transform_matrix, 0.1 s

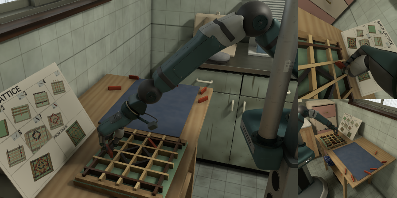R -32 658 69, 16 15 -98, -37 93 8, 0, tips 15 37 124, 16 56 125, 6 41 64. Base. Camera -843 501 662, 89 3 -45, 4 -100 1
matrix: -0.917 -0.365 0.162 -0.032 -0.343 0.927 0.149 0.658 -0.205 0.081 -0.975 0.069; gripper: 0.000; thumb: 0.015 0.037 0.124; index: 0.016 0.056 0.125; middle: 0.006 0.041 0.064
base: 0.000 0.000 0.000

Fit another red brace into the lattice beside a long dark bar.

matrix: -0.914 -0.370 0.164 -0.032 -0.348 0.926 0.146 0.658 -0.206 0.077 -0.976 0.067; thumb: 0.016 0.044 0.122; index: 0.017 0.048 0.122
